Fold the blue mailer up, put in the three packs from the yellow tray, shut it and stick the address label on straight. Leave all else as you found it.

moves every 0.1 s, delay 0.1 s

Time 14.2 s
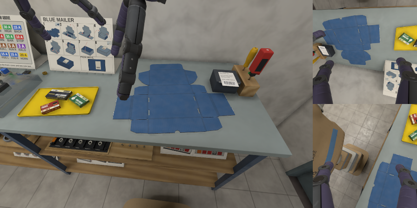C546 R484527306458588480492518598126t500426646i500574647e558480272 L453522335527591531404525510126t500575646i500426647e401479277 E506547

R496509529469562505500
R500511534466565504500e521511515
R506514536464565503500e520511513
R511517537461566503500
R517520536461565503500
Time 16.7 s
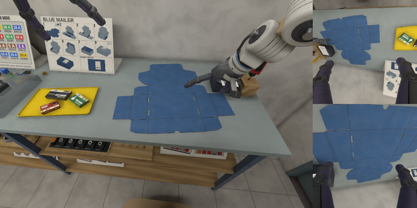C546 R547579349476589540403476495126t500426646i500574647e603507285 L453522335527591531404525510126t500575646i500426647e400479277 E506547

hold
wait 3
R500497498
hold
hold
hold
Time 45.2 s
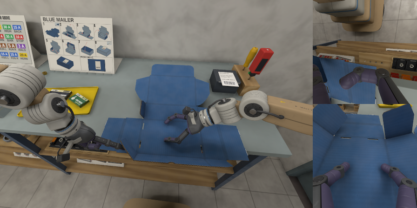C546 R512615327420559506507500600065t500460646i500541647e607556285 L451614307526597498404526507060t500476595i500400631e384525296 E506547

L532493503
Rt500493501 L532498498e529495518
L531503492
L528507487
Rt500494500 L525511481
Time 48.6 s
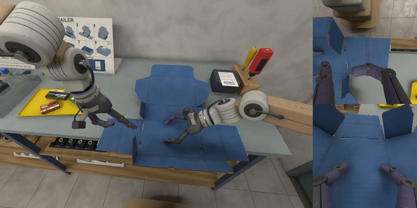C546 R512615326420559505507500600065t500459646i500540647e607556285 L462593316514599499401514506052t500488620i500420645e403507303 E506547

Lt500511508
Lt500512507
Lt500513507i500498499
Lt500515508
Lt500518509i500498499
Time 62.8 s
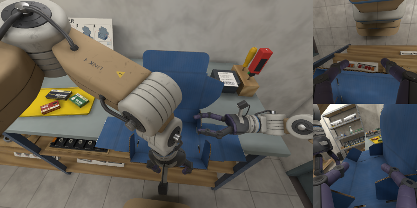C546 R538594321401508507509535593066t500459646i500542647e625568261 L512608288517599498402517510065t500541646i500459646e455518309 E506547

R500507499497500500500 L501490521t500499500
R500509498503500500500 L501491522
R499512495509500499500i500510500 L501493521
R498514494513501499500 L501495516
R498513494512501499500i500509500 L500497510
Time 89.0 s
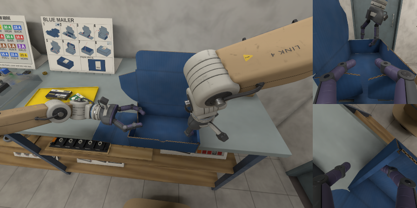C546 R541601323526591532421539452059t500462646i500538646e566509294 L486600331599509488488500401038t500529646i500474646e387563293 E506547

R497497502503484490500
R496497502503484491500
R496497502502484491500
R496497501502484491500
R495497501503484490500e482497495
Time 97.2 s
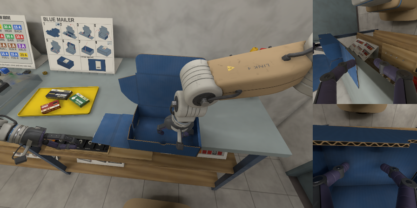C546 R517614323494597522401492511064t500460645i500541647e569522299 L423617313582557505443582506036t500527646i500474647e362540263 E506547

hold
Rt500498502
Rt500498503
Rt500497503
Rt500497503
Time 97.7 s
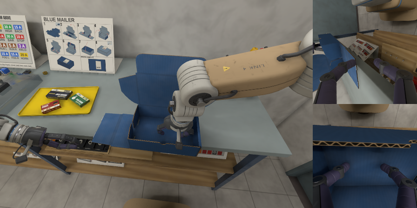C546 R518614323496598522401493511063t500461645i500541647e568522299 L423617313582557505443582506036t500527646i500474647e362540263 E506547

L501498500
Rt500496503
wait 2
Rt500496502
Rt500495502 L502501501
L507513507501501500500
L511526512
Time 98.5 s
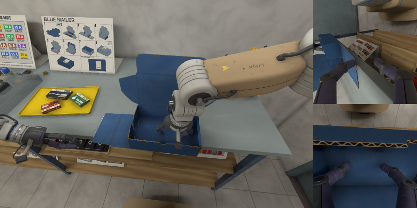C546 R518614323496598522401494511064t500460646i500541647e567522299 L423617314582557505443582506036t500527646i500474647e362540263 E506547

Rt500495501 L515530514500502500500e514513532
L518526512e514513527
Rt500494501 L523515507e510509518
L526504502
L522487499
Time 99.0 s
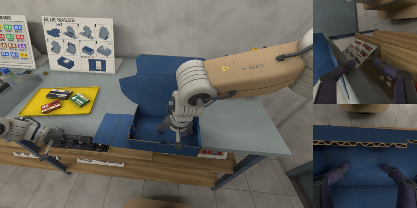C546 R517614323496598522401494511064t500460646i500541647e567522299 L431630319583556503444582507036t500527646i500474647e368546276 E506547

L515474498
L511465498500500501500
L512462498500501502500
L516461498500501503500
L521463499501500505500
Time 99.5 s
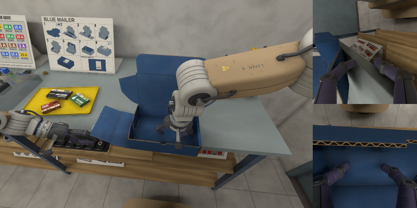C546 R517614323496598522401494511065t500459646i500541647e567522299 L440616319581558503442581508035t500527646i500475647e365540272 E506547

L525465500501500507500
Rt500494502 L528468500501501508500i500499500
L530471502501501509500
L533474505501500509500e512484524
L535476507501500510500i500498500
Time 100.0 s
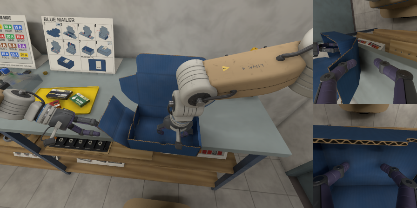C546 R517614323496598522401494511065t500459646i500541647e567522299 L452601319573568505432572509035t500527646i500475646e368534277 E506547

L537479507501500511500
L538483507501500512500
L536487506501500511500
L523492503501500507500
Rt500493501
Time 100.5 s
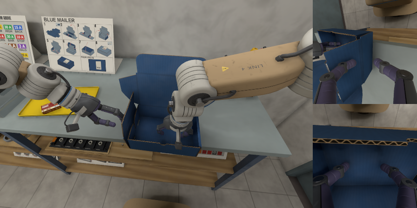C546 R517614323496598522401494511064t500460646i500541647e567522299 L468593323560580506420559510036t500527646i500474646e379526292 E506547

L501498499i500498501
hold
hold
L510498497501500507500
Rt500494502 L518498496502500514500
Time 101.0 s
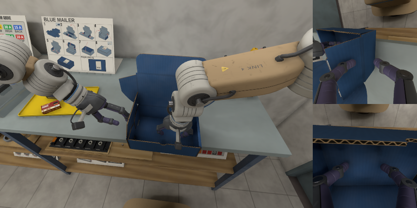C546 R517614323496598522401494511065t500459646i500541647e567522299 L470592323558581506419557510036t500527646i500474647e384523296 E506547

L523500495502500518500i500499500e549471528
L522503496502500519500
Rt500494502 L518507496502500520500
L514510497503500520500i500494502
L511514497503500520500i500493502
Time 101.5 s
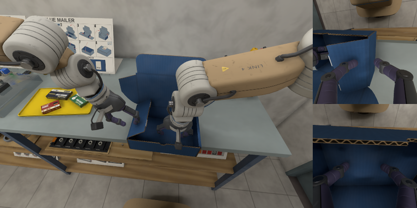C546 R517614323496598522401494511065t500459646i500541647e567522299 L478594321533594509406532512032t500527646i500478645e404512306 E506547

Rt500494502 L508516498503500518500i500492502
L504518498502500515500i500492502
L501519499501500511500i500494502
L499521499501500509500
L499522499501500507500
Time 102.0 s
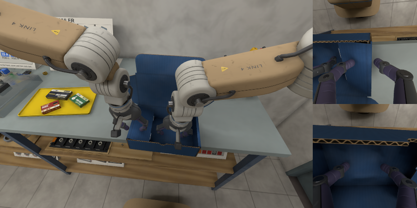C546 R517614323496598522401494511064t500460646i500541647e566522299 L480602321507599513401505513040t500527646i500470647e427510311 E506547

L499522499501500505500i500502500
L499520500501500504500i500504500
L500512500i500505499
Li500506499
L500501499i500506499
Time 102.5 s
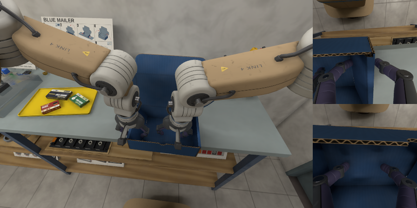C546 R517614323496598522401494511064t500460646i500541647e566522298 L479612321499599514401497513041t500527646i500469648e435516313 E506547

L500500499i500506499
Li500506499
Li500506499
Lt500498500i500505499
Lt500495500i500502499
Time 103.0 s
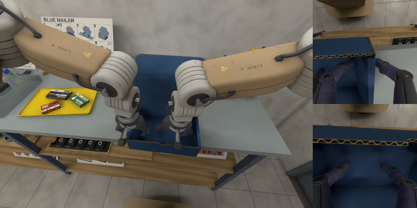C546 R517614323496598522401494511064t500460646i500541647e566522298 L479612321499599514401497513038t500527646i500472647e435516313 E506547

Lt500495500
Lt500495500i500501500
Lt500495500i500501500
Lt500495500
Lt500495500
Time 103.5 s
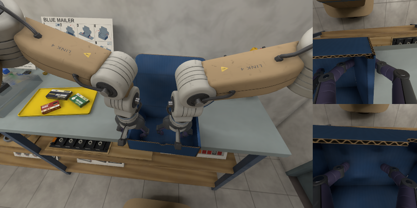C546 R517614323496598522401494511064t500460646i500541647e566522298 L479612321499599514401497513032t500519646i500471647e435516313 E506547

Lt500495498i500509498
Lt500487494i500523493
Lt500479490i500535486
Lt500478489i500532486
L501498499499500497500t500476489i500530487
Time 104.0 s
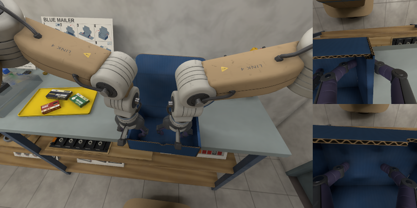C546 R517614322496598522401494511065t500459646i500541647e566522298 L479612321498599514401497513020t500516645i500479645e435516313 E506547

L500498499499499492500t500476488
L499497499499499489500i500527488
L500497499499500490500e472502499
L502496499499500492500t500479489i500522489
Rt500496501 L502496500499500493500t500478489i500519491
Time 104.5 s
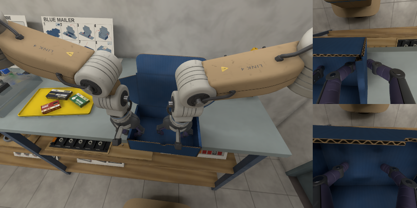C546 R517614322496598522401494511066t500458646i500541647e567522298 L478613321511599513401509512003t500510643i500489643e424518312 E506547

L501496500500500493500
L501496499500500494500
Rt500496502 L501496499500500494500t500480489i500521489
L501496499499500494500
L501496500499500495500
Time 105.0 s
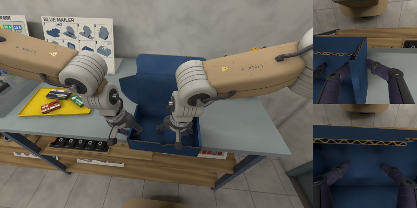C546 R517614322496598522401494511065t500459646i500541647e567522298 L478612321519597512402518511003t500508644i500488644e417520312 E506547

Rt500496502
Li500523488
L502497499
Lt500482490i500522488
Lt500491496i500511495
Lt500501500i500499500
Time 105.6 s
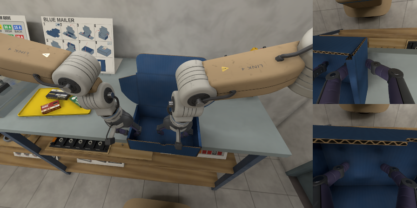C546 R517614322496598522401494511065t500459646i500541647e567522298 L477612321523597511403522511004t500508644i500487645e413521311 E506547

Lt500502500i500498500
Lt500503499i500496500
Lt500514500i500487501
Rt500496502 Lt500524501i500476501
Lt500526501i500481501
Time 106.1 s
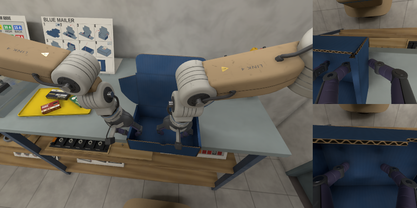C546 R517614323496598522401494511064t500460646i500541647e567522298 L478612321524597511403523511023t500519645i500479646e413520311 E506547

Lt500515501i500488501
Li500495500
hold
L500499499500500502500
L499498499501500506500
L500493500501500510500
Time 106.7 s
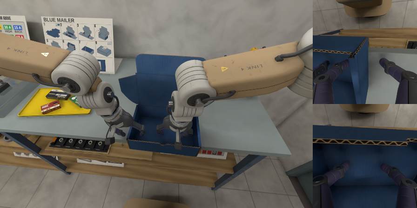C546 R517614323496598522401494511065t500459646i500541647e566522298 L477612321523597511403522511059t500539646i500462646e413520311 E506547

L501488500502500512500
L501484500502500512500
L500484499501500511500
L500487500502504510500
L499492502503510510500
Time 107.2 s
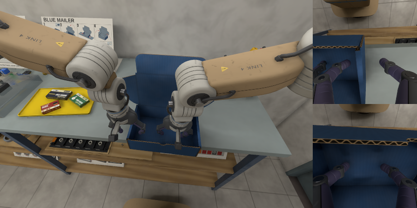C546 R517614323496598522401494511064t500460646i500541647e566522298 L476606321505599513401503512060t500539646i500462646e426513311 E506547

L498496503504514510500e520488496
L499496503504516509500e519490496
L500496503504517509500
L501496504505516509500
L500497504505516509500
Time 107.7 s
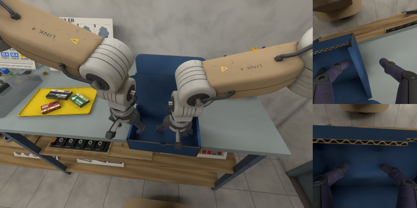C546 R517614323496598522401494511064t500460646i500541647e566522298 L475604323493598520407486534060t500539646i500462646e435508310 E506547

L501496504504516509500e518492494
L501495504504516509500e521486490
L502495504505516509500e521487490
L503496504505516509500e520492492
L504496503505516509500
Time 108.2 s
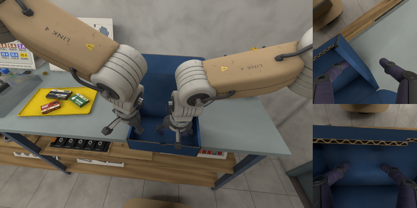C546 R517614323496598522401494511064t500460646i500541647e566522298 L475602326484593533426467559060t500539646i500462646e447502305 E506547

L505496503504515509500
L505497502504515509500
L505497502505516509500
L505497501505517509500
L506497500504516509500
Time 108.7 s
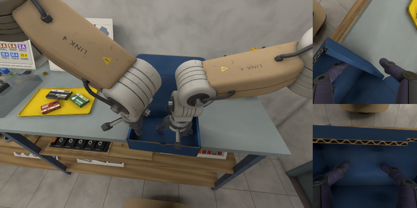C546 R517614323496598522401494511064t500460646i500541647e566522298 L477601328481587545452452573060t500539646i500462646e455501302 E506547

Rt500495501 L506498500504515509500
L506498500505516509500e513507498
L506497499505516509500e509511501
L505498499502517507500e502504501
L503499501498518504500
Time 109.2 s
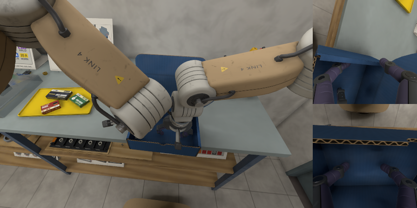C546 R517614323496598522401494511065t500459645i500541647e566522298 L480599329482581556482441579060t500539646i500462646e461503301 E506547

Rt500495502 L501499502497514502500
L500500501498507500500
hold
hold
Li500500501
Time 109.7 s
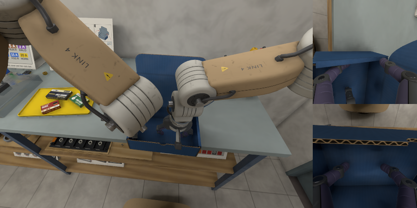C546 R517614323496597522401494511064t500460646i500541647e566522299 L481600329489582556496443582060t500539646i500462646e457502302 E506547

hold
hold
L499500499
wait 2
Rt500495503 L500500500
L499502502496502500500
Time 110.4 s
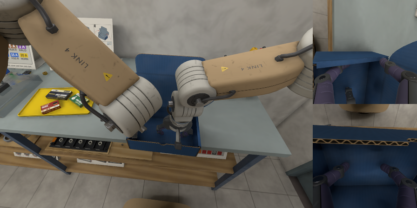C546 R517614323496597522401494511064t500460646i500541647e566522299 L481600329489582556495443582059t500539646i500462647e456502302 E506547

L499504503492503500500i500499500
L499505502493502500500
L499504500
Rt500494501 L499503499499501500500i500499500
L499504499
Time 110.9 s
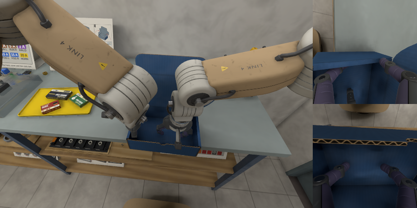C546 R517614323496598522401494511064t500460647i500541647e566522299 L481602330491586549497450587059t500539646i500463647e452503305 E506547

L499505500
L500507500499500501500i500498500
L500509500t500498500
Rt500495501 L500510500t500497500
L500509500t500495501
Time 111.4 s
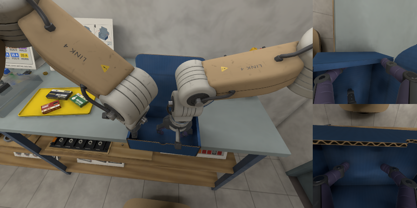C546 R517614323496597522401493511065t500459646i500541647e566522299 L481603330491586550497449586062t500542645i500463646e453505306 E506547

Lt500496501i500504500
Lt500493500i500509499
Li500509499
L500506500497500500500
L501498499499498500500t500494501i500503500
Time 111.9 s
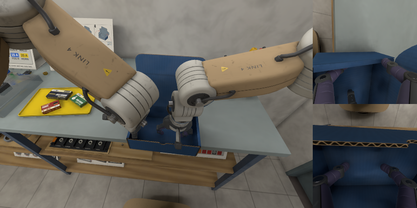C546 R517614323496597522401493511064t500460646i500541647e566522299 L481603330491585551497448586060t500543645i500466646e453505305 E506547

L503489499500494500500t500497501i500497500
L507484498500490499500t500500501i500492501
L509483497500488498500
L507489496500491499500
hold
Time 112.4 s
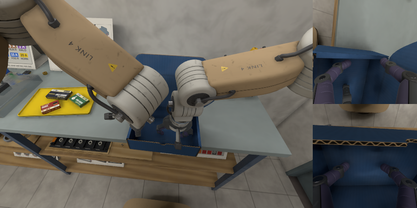C546 R517614323496598522401494511065t500459646i500541647e566522298 L483598329486585551486448584062t500541646i500462647e457502302 E506547

L501499499
hold
R500508499t500489501i500506500 L500496499t500494500i500506500e500495497
R496495500501500501500t500477501i500517500 L500483498t500488500i500512500e499480488
R492482500501501497500t500474500 L500469496499499499500t500488500i500512500e492470484
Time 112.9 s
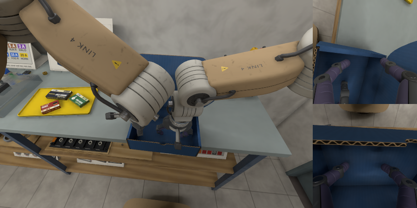C546 R516614322496598522401494511069t500457646i500543647e566522298 L483596329484585550483448584058t500538646i500463647e457501301 E506547

R492482499502501497500 L497466496497494494500t500499499i500502499e477473491
Rt500499499 L492472497494488488500t500492498i500512497e463483501
R498499498501500500500t500506500 L489480501490483483500t500495500i500504500e451492508
R499500499501500499500i500501500 L487485503488480479500t500492499i500512498e443499510
R499501498t500503500 L486488503487478478500t500499501i500499501
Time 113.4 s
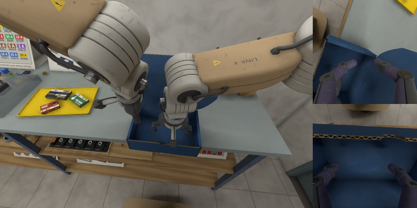C546 R514609322500597524401497512101t500439646i500557647e561519297 L480583328492592539460462583033t500525645i500476646e444490297 E506547

R499501498501500499500 L486488502488478478500
R500501498t500501500 L487488502488477478500
R500501498501500499500 L487488502488478478500t500501500
R501501498 L487489502487478478500
R500502498501500499500 L486489501487478477500
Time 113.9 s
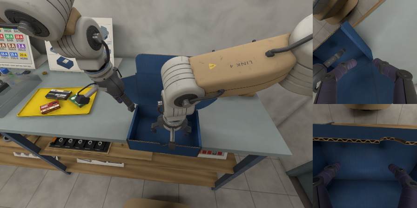C546 R514610322502597525401499512100t500441646i500558647e559519296 L474577329521596518420506560034t500526646i500475646e409496299 E506547

R501503498 L486489501488478478500
R501505498 L487489501488478478500
R501508499 L488489501488478478500
R501510499 L489489501487479479500
R501511499 L491488504484481480500
